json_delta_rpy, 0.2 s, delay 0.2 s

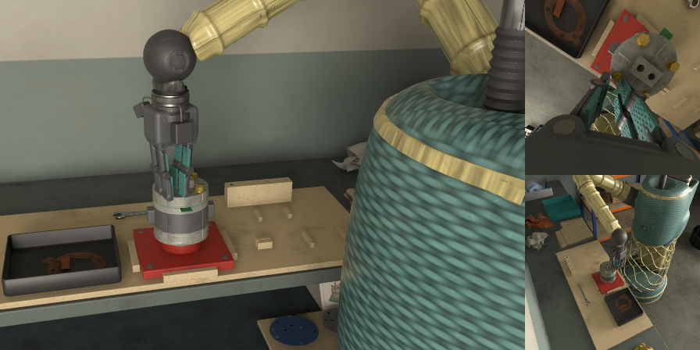R 605 41 182, 0 0 -100, -16 -99 0, 19. Base. Camera -247 658 642, 66 -65 -38, -69 -72 3

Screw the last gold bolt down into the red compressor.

{"arm": {"position": {"x": 2.3, "y": 8.8, "z": 0.1}, "rotation": {"roll": 0.1, "pitch": 0.3, "yaw": -22.9}, "grip": 0.05}}
